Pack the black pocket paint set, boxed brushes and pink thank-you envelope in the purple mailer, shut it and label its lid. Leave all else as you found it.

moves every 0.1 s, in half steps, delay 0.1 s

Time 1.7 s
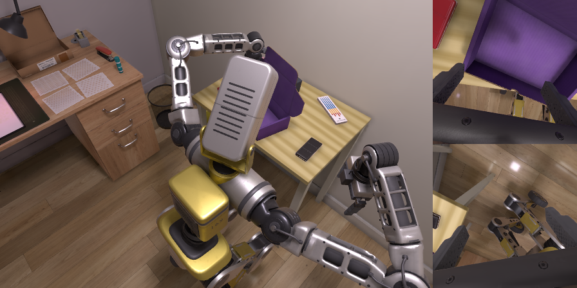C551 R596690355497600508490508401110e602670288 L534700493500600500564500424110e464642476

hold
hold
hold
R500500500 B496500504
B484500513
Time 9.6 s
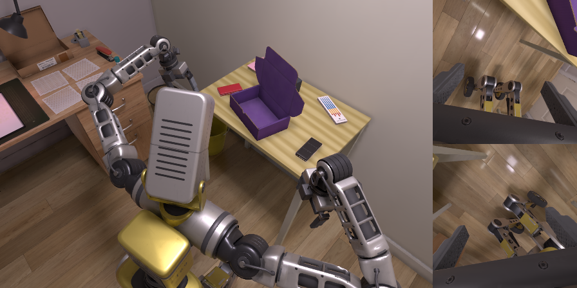C551 R565690347496600507517507402110e588670284 L462691478526596492585473454110e397660436

L437492517514514528500e501482494
L446488515509512526500e502482492
L453488510506510522500
L461488508505508516500
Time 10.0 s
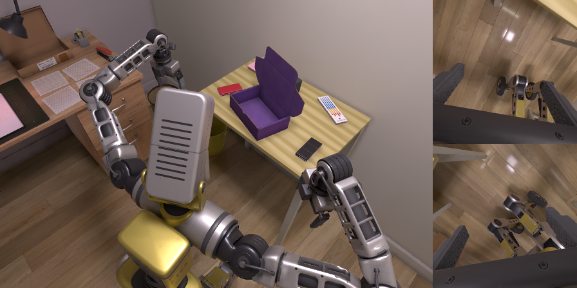C551 R565690347496600507517507402110e588670284 L450689481507600498583493445110e397657435

L472492505504504514500
L482494504502502508500
L490496501502502505500
hold
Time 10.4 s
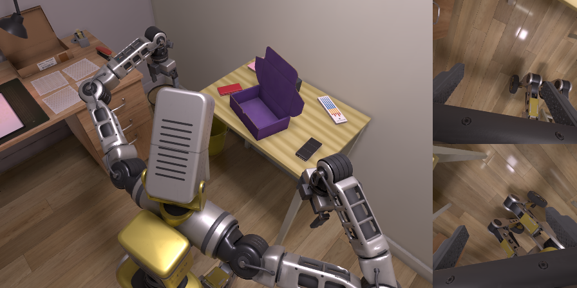C551 R565690347496600507517507402110e588670284 L445687482500600500582500443110e397656434

hold
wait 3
L502500501
hold
hold
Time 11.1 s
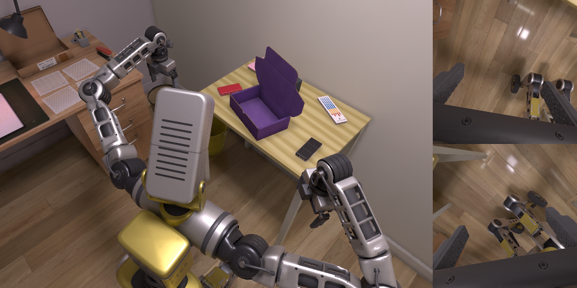C551 R565690347496600507517507402110e588670284 L445687482500600500582500443110e397656434

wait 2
B501500505
B501500513
B500500521
B500500529
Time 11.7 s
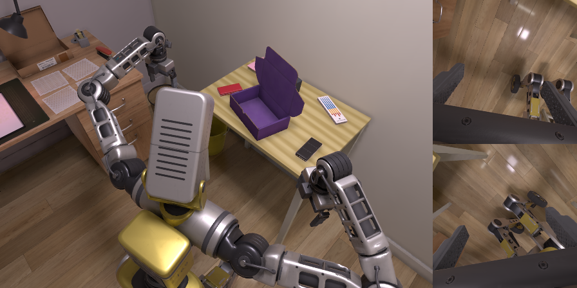C551 R565690350495600507519507402110e590670288 L442687482500600500583500445110e393656432

L498500499 B500500536
B501500544
R499500502 B501500550
B501500557
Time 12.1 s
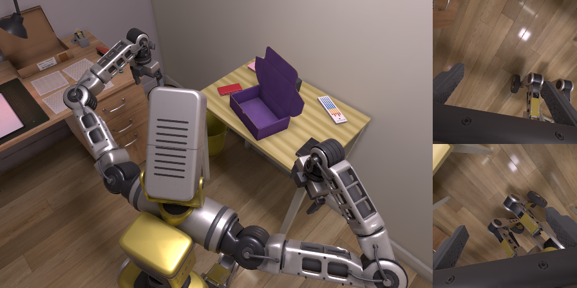C551 R562690361495600506530507405110e595670305 L424687478500600500589500455110e381656422

L498500499 B500500562
B500500567
B501500571
B501500576
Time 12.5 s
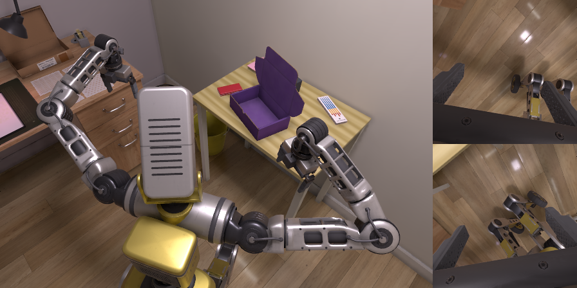C551 R553690382493600505551507414110e598670331 L393687464500600500597500476110e365656403

B501500579
L498500499 B501500581
B501500582
R499500502 B501500583
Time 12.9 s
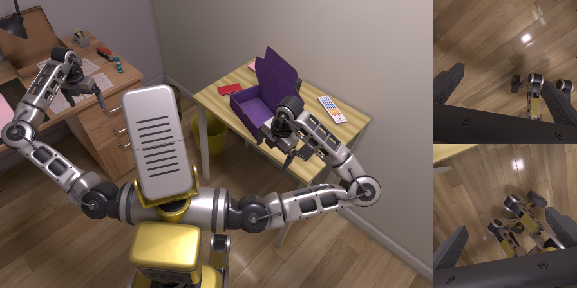C551 R541690399493600503568507427110e595670363 L367687446500600500600500497110e351656376

B501500583
B501500582
B501500580
B501500578
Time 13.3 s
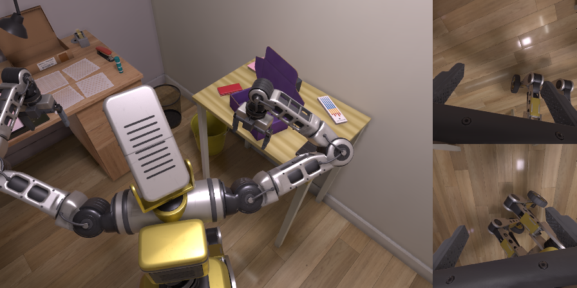C551 R520690417492600501585507448110e583669394 L340687414500600500597500525110e344656346

B501500575
B501500571
B501500566
B501500561
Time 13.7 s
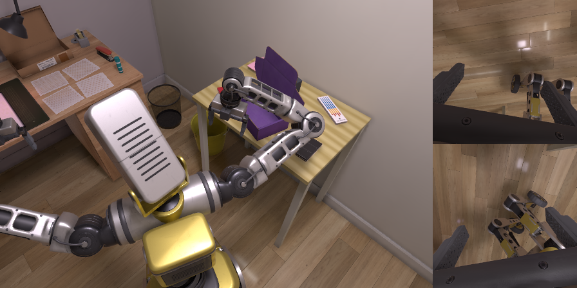C551 R503690426492600499594507466110e567669418 L327687388500600500590500543110e345656319

R503500499 B500500555
L501500503 B500500549
B501500542
B501500534
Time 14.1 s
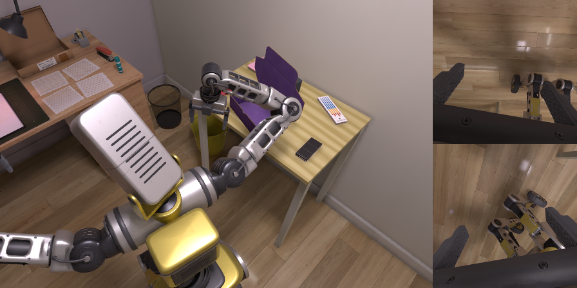C551 R486690431492600498598507483110e554670432 L319687363500600500581500558110e348656301

B500500527
B500500519
B500500511
R502500501 L501500503
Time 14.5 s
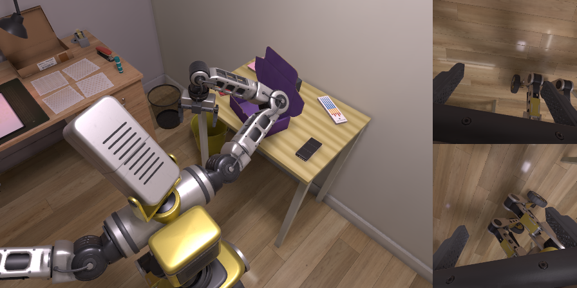C551 R480690432492600498599507489110e548670437 L318687354500600500578500563110e350656294

B502500496
B506500489
B510500482
B514500475
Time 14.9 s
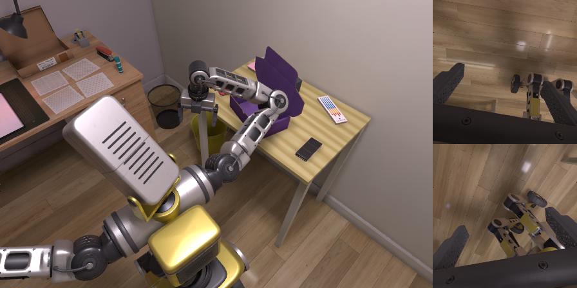C551 R481690433492600498599507487110e549670436 L317687358500600500579500561110e348656299

L501500503 B517500468
B520499461
B523499455
B526499450
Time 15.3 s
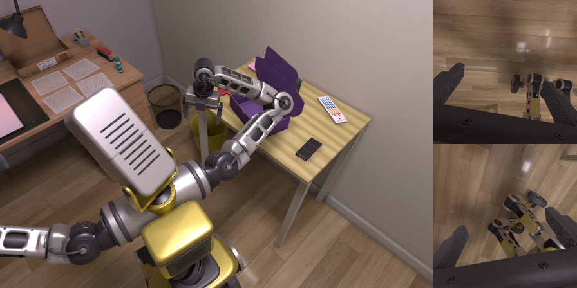C551 R487690437492600499597508477110e555670433 L316687380500600500585500553110e340656320

R500500500 B529499445
L499500502 B532498439
L501500503 B534498434
R502502501 B536498430
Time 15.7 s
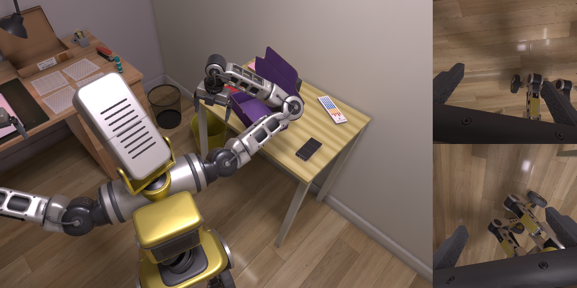C551 R497690443492600500591508460110e564670427 L319687417500600500593500537110e332656355

B538497427
B540497423
B541497420
B542497418
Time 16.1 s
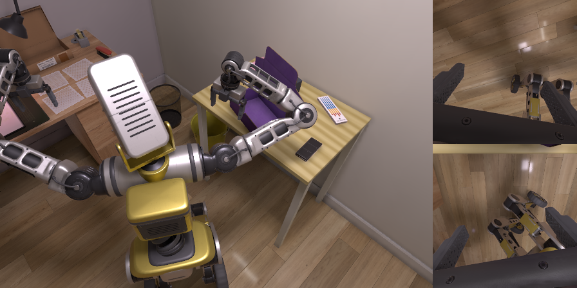C551 R512690448492600502580508441110e574670417 L332687463500600500599500515110e331656401

R501500498 B543497417
L502500501 B544496416
B544496416
B544497416
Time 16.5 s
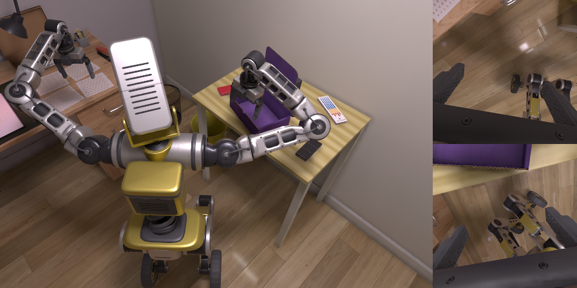C551 R529690449493600504563508422110e581670403 L359687509500600500600500490110e342656449

B543497417
B542497418
B541497420
B540497423
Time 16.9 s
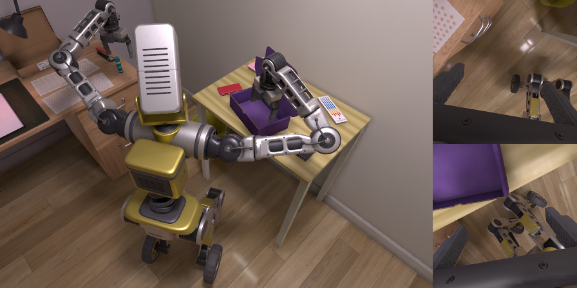C551 R546690446494600506541508409110e585670389 L396687546500600500594500466110e365656493

B539497426
R500500500 B537497429
B534498433
B532498438
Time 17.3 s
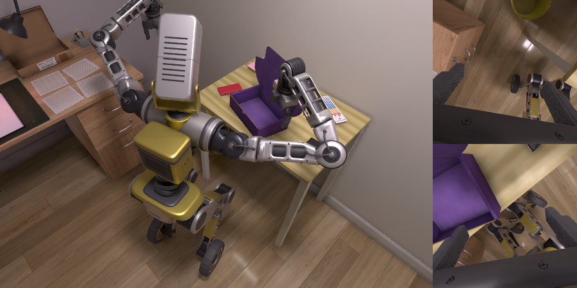C551 R561690439495600507518508402110e585670376 L441687573500600500583500444110e393656525

B529499444
L498500499 B527499449
B524499454
B520499460
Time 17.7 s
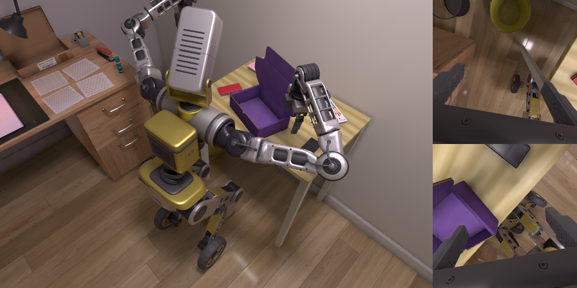C551 R570690433497600507502508400110e584670367 L472687584500600500573500431110e417656544

R500500500 B517499467
R499498502 L497498501 B514500474
B510500481
B506500487
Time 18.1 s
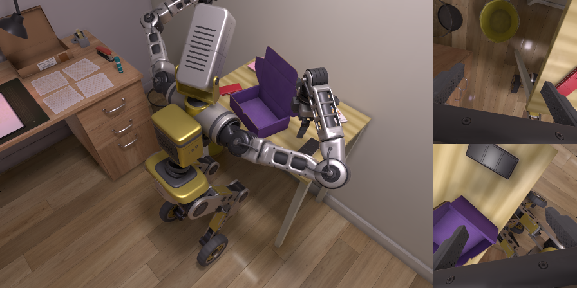C551 R574690430497600508494507400110e582670362 L489687588499600500567500425110e431656553

L497500498
hold
hold
hold
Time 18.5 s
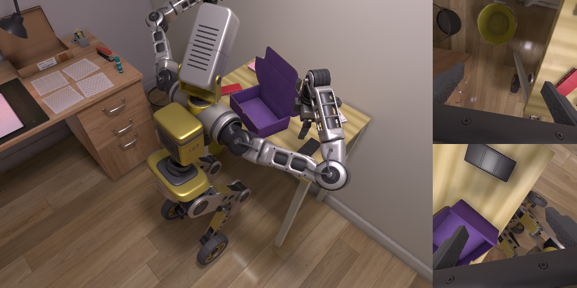C551 R574690429497600508493507401110e582670362 L490687588500600500566500425110e432656554

hold
R525508512502514501476 L527510497
R550520526503530502500 L558520491
R569530541504542505500 L585530488
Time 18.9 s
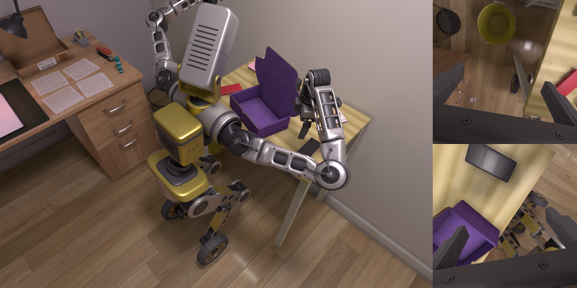C551 R578691431498600509485508401086e583670363 L494689588500600500566500425110e436656554

R576534552506548506500 L595534487
R574538565504548505500 L600536485
R567540572502544505500e524484548 L603536485
R561538578501542507500e525480558 L602538486
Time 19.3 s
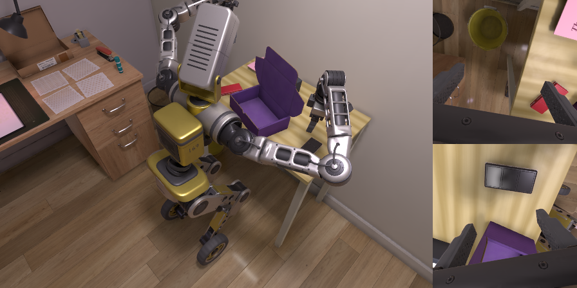C551 R593698443497599512453509412086e587669371 L515696585499600500566500425110e453655555

R560536580501540507500e524482567 L602538486
R561532583502538505500 L602536486
R563526584502538505500 L602536486
R563524584502538505500 L600536485
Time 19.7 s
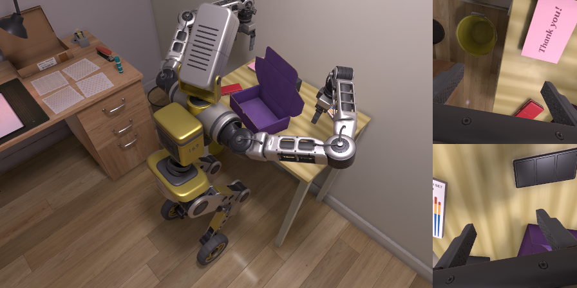C551 R608707462495599513426505433086e592666387 L540705582499600500566500425110e475658552

R563522584503536504500 L595540487
R565518585504534505500 L575554489
R564516586504532505500 L552568493
R562516586504532505500 L526566499
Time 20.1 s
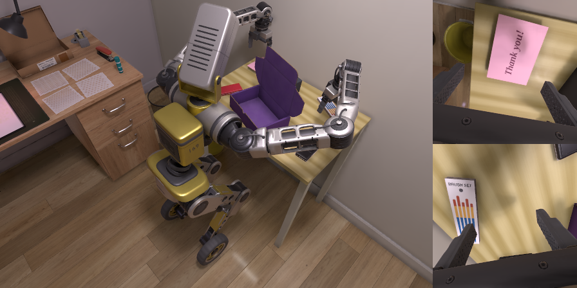C551 R620711478494599516413503451086e594666407 L555715579499600500566500425110e494668545

R559518582504530505500 L509552500
R549534567503524504500 L501528503
R536554550501518503500
R521558528502510501500 L500500500
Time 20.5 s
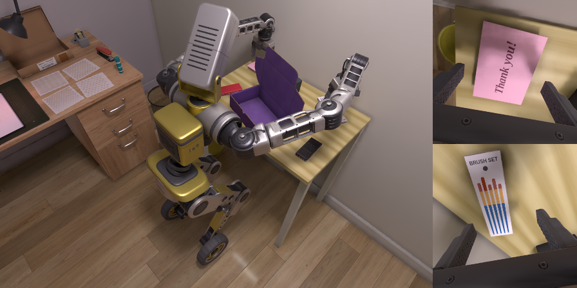C551 R631717494494598518405500470086e592672428 L558724579500600500566500425110e494671545

R508548511
R503526504
hold
hold
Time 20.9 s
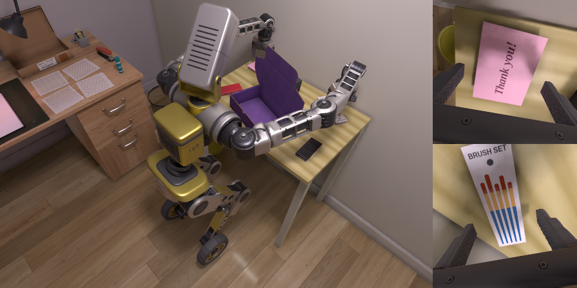C551 R633726496494598519404500473086e592675429 L558724579500600500566500425110e494671545

hold
R500500500
hold
L498500499
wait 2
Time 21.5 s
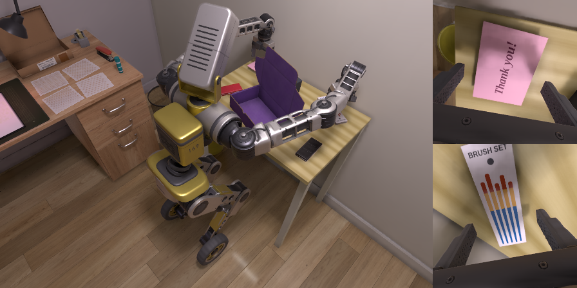C551 R633726496494598519404500472086e592675429 L557724579500600500566500425110e494671546

hold
R500518500500502500480 L502518501500502500492
R501534498 L502536501
R501542498 L502542501
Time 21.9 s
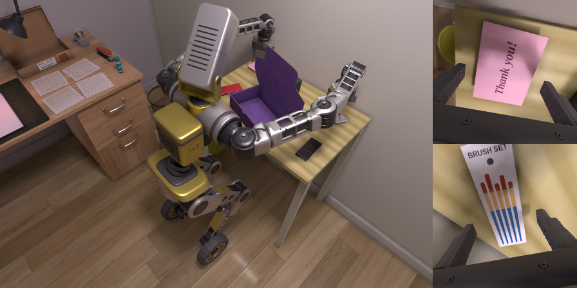C551 R633728496495598519404500473066e592677428 L558727579500600500565500424102e494673546

R500534500e502508497 L501534503e500508500
R500520500 L499520502
hold
hold
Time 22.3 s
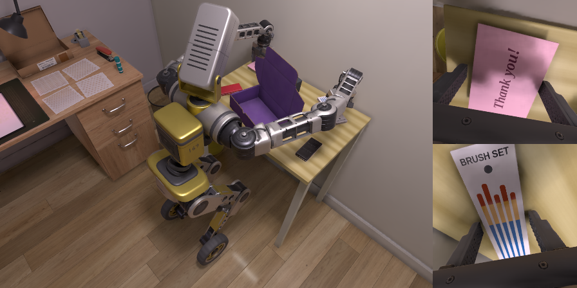C551 R633734496495598519404500473066e593678428 L558733579500600500565500424102e494674546

hold
R500500500500500500496 L500500500500500500496
hold
R500500500500500500496 L500500500500500500496
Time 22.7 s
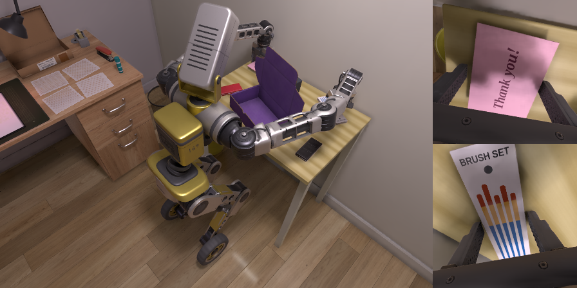C551 R633734496495598519404500473062e593678428 L558733579500600500565500424098e494674546

hold
R500500500500500500496 L500500500500500500496
hold
R500500500500500500496 L500500500500500500496
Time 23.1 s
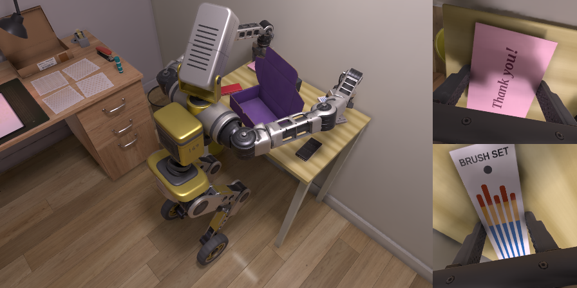C551 R633734496495598519404500473055e593678428 L558733579500600500565500424090e494674546

hold
R500500500500500500496 L500500500500500500496
hold
hold
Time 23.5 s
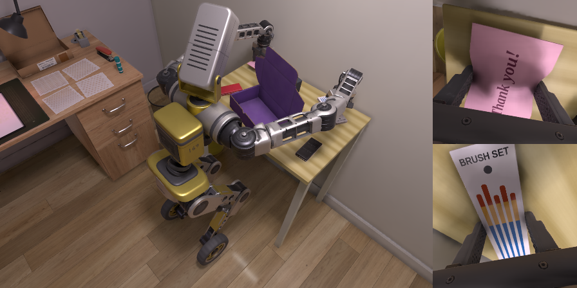C551 R633734496495598519404500473055e593678428 L558733579500600500565500424083e494674546

R498470499 L499474497500498500500
R497440496 L494448494500496500500
R494416485 L476438482500486500500
R491412472502498501500 L458448469498474499500
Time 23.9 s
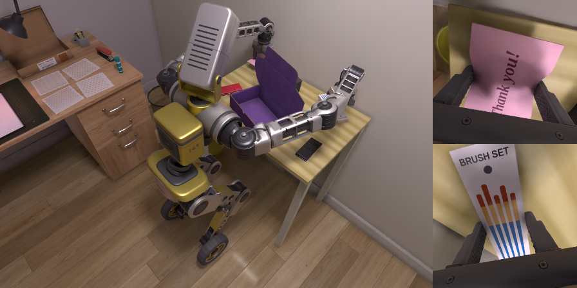C551 R633723495495598519404500473055e592673427 L556724577500600500569500428083e490668548

R484408454502496501500 L448462462497468501500
R480412443 L446476458497466501500
R474416437501496503500 L445486455497466501500
R466418435 L445490455497464501500
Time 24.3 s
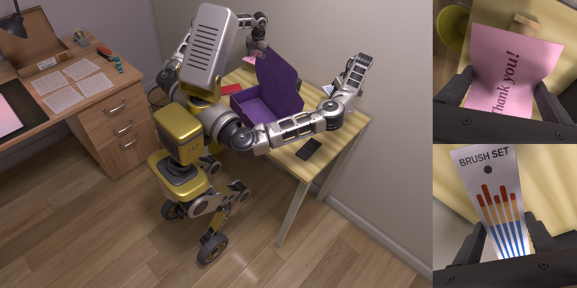C551 R630706485494598520404500471055e593664413 L546718570500600499583499444083e474660553

R461420434502498501500 L448490454497464501500e441472506
R456426432502498501500e489470425 L449490453497466501500
R450430430502498501500 L451488449497466501500
R443436431503498499500 L453488448497464501500
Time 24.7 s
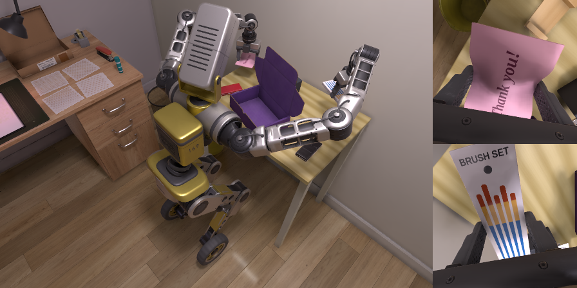C551 R621689470493597522405500469055e591658396 L534716559500600498595499467083e461654554

R436444434504498500500 L454488447497464501500
R430450433503500502500 L458486444498464499500
R424458434503500502500 L463484443498466499500
R419466436504502500500 L468484443498468499500
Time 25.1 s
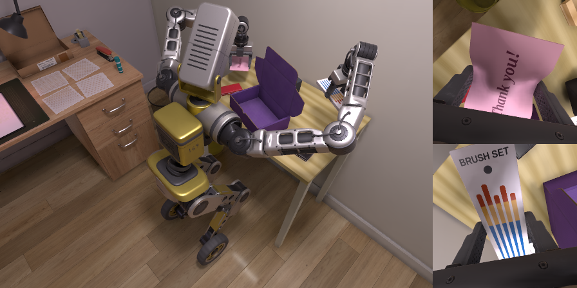C551 R604676454494597525405502469055e588659380 L524713546502600497600498497083e451651553

R413474439504502500500e475510435 L476488452498474499500
R408480443504502500500 L483490465499482497500e482486492
R403488452 L492494482498492499500
R399496464502498501500
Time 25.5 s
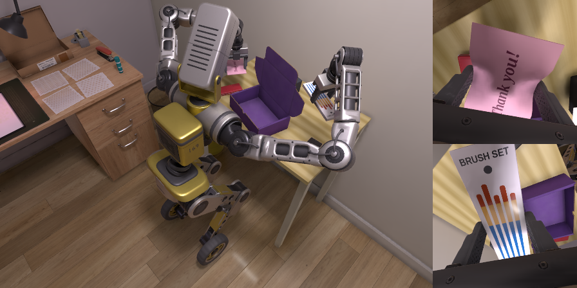C551 R585672441495596528405504471055e583661367 L520710538504600497599496511083e447648552

R396510485
R396522506502496501500 L500502500500500500500
R404534528499494502500
R415546549497494501500e505466532
